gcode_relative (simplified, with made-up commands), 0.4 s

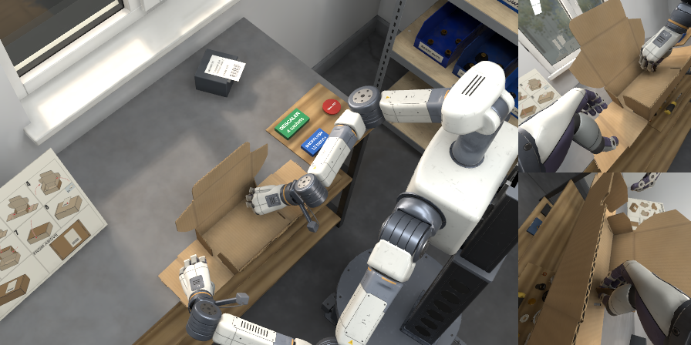R 484 197 820, 47 -29 -83, 54 84 1, 0, tips 15 42 122, 22 53 124, 4 54 123, -12 54 120, -27 53 109. L 457 489 885, 15 -31 -94, -78 55 -30, 58, tips 15 -10 124, 21 -84 125, 4 -83 125, -12 -84 122, -28 -86 109. Base. Camera 8 929 2538, 27 -41 -87, -82 -57 1

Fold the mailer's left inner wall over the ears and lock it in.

T2 G91 G1 X30.9 Y64.0 Z-25.6 A-3.3 B-14.1 C-4.3 S58.3
